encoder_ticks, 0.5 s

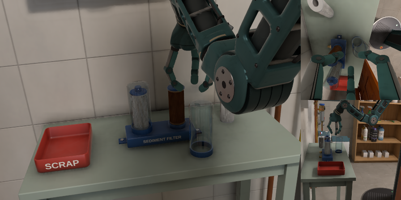R joints -27 25 99 -22 -90 -152, 516 178 175, -1 0 -100, -99 13 0, 45, tips 0 -31 152, 26 15 152, -27 15 152. Torso joints 746. Camera -214 147 454, 90 17 -40, 15 -99 -7
1740,2336,3176,1802,1021,318,45,0,-31,152,26,15,152,-27,15,152,746

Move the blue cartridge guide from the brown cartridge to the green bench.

1721,2446,2965,1801,1122,353,32,0,-26,151,22,13,151,-23,13,151,746
